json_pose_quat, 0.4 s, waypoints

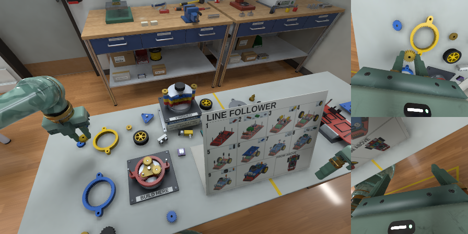R 298 -496 115, -11 0 -99, 1 -100 0, 110. L 432 335 114, 2 1 -100, 35 -94 0, 27. Base. Head 0 50. Camera 144 0 568, 64 0 -77, 0 -100 0
{"right": {"position": [0.298, -0.496, 0.115], "rotation": [0.002, 0.998, 0.004, -0.056], "gripper": 0.110}, "left": {"position": [0.432, 0.335, 0.114], "rotation": [0.002, -0.984, -0.177, -0.008], "gripper": 0.027}, "base": [0.000, 0.000, 0.000], "head": [0.002, 0.872]}

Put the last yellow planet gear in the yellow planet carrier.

{"left": {"position": [0.376, 0.227, 0.133], "rotation": [0.000, -0.996, 0.086, -0.003], "gripper": 0.000}, "head": [-0.001, 0.875]}
